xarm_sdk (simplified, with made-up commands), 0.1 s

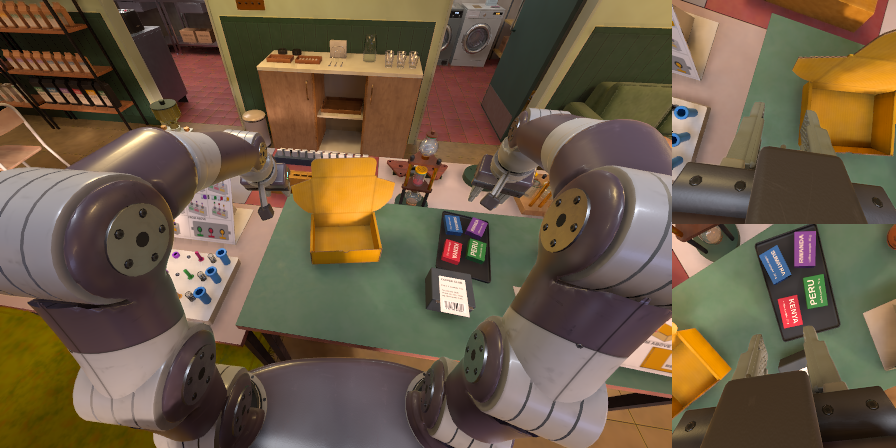R 458 -356 273, 33 -17 -93, -45 -89 0, 40. L 507 146 256, 53 -2 -85, -3 -100 1, 40. Base. Head 0 49. Camera 21 -5 679, 66 0 -75, 0 -100 0
right.set_servo_cartesian([458.3, -355.7, 272.7, -180.0, -21.9, -26.8])
right.set_gripper_position(364)
left.set_servo_cartesian([506.8, 146.4, 255.9, 179.4, -32.1, -1.4])
left.set_gripper_position(364)
base.move(0.0, 0.0, 0.0)
head.move(0.0, 48.7)

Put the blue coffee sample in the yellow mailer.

right.set_servo_cartesian([457.6, -353.7, 273.9, -180.0, -22.0, -26.8])
left.set_servo_cartesian([506.2, 148.2, 256.1, 179.2, -32.2, -1.3])
base.move(12.7, -23.4, 2.3)
